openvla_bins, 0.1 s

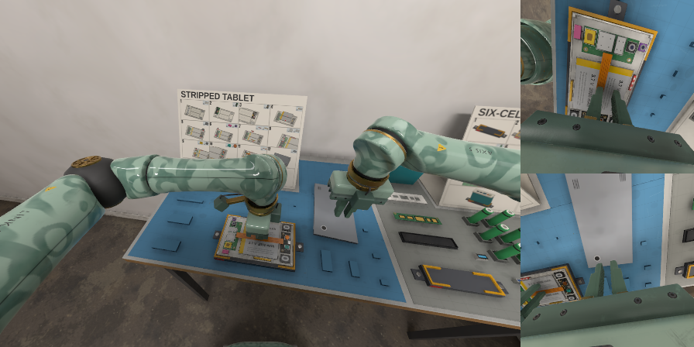R 210 97 442, 0 70 71, 99 9 -10, 13. L 1 152 460, -1 71 70, 15 -69 70, 17. Base. Head 0 45. Camera 1291, 0 -71 -71

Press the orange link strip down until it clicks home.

128 128 128 128 128 128 30 128 130 129 128 128 128 39 128 128 128 128 128
